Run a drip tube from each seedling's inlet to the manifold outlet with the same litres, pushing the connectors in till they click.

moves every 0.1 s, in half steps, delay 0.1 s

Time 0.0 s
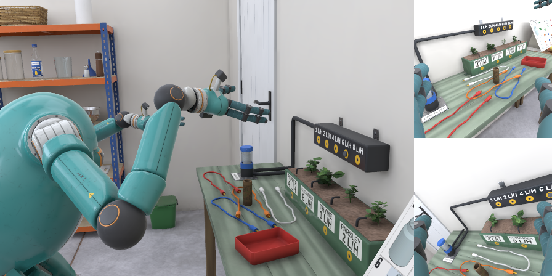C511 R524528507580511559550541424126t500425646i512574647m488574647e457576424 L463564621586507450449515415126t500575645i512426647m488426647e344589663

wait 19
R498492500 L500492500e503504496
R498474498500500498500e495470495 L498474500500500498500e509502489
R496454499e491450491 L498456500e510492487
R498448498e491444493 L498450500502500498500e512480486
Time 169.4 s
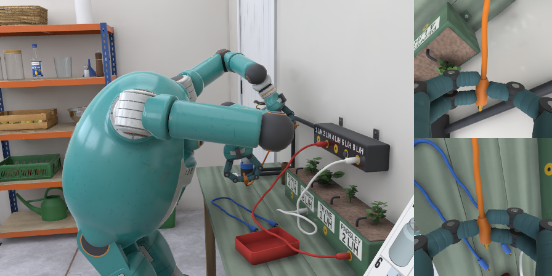C511 R528594550526595517597474497007t500488628i512511631m488515629e537542472 L573563591553584494546477585007t500512628i512489631m488487629e517503664

R513376488508454467500t500513492i500487492m500489495e492406453 L465456448474476505500
R518376483490452467500 L466470440475476507500
R525382472480450468500t500510495i500489495m500492497 L467482434473474510500e533476459
R536396451471450468500t500509495i500490495 L468492428474474514500
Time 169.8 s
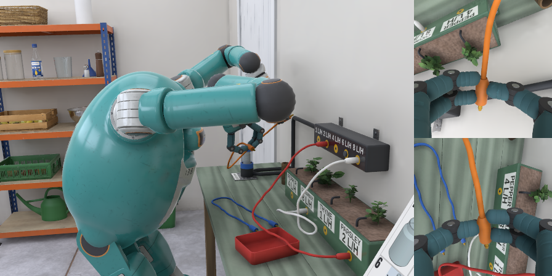C511 R532566547541586531582451529007t500488628i512511631m488514629e535523460 L565554579551585488530496595007t500512628i512489631m488487629e519499660

R549418429467450468500t500510494i500489494m500491496 L470498425474474518500
R559446411464448471500t500512493i500487493m500490495 L474502427481474525500
R565472400458450471500t500513492i500486492m500489495 L478504428492476531500
R568490392454452474500 L485506431501478536500
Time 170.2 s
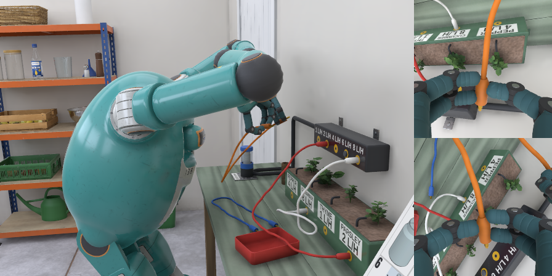C511 R542551530549583527551448568007t500488628i512511631m488514630e525510444 L559553563541590483510514599007t500512628i512489631m488487629e529495649

R565504394453456480500 L492510439507480537500e547486417
R557530412455460494500m500489494 L501514449508486533500e538494424
R549556431457462512500 L507516461507490525500
R535578459464466533500 L509516477507492519500
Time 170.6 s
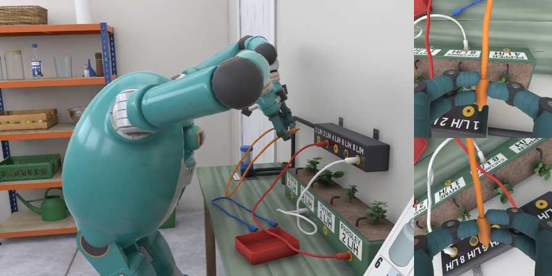C511 R556554509550586514521472594007t500488628i512511631m488514630e513511429 L557556550519598492493510599007t500512628i512489631m488487629e539492631

R522590483470470548500 L512512482506494513500
R514602496477472552500 L520518483506494513500
R510608499482476547500e545546546 L528522480506494517500
R508610499490486528500t500510494i500489494m500491496e528548531 L532522482506494513500
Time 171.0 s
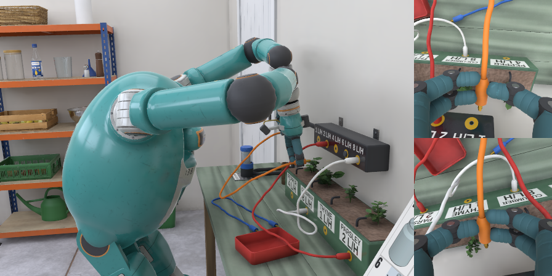C511 R560575505515599503504496600007t500488628i512511631m488514630e520519434 L560560546507600498487503599007t500512628i512489631m488487629e544494622

R506608501497494508500m500492496e514552514 L531518488503496508500
R504610499t500512493i500488493m500491495 L529516494
R504606499t500513492i500487492m500489494 L530512498
R505596495t500512493i500487493m500490495 L528510500
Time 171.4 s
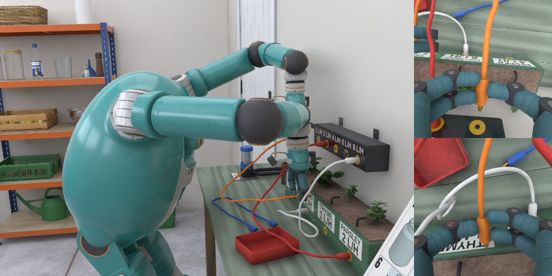C511 R561599504507600501500499600007t500488628i512511631m488514630e524530438 L567564544502600500485500599007t500512628i512489631m488487629e547498616

R506584487500500500500m500489495 L523508503
R505558475m500490495 L514504502
R503534465t500509495i500490495m500492497 L508502501
R505516459
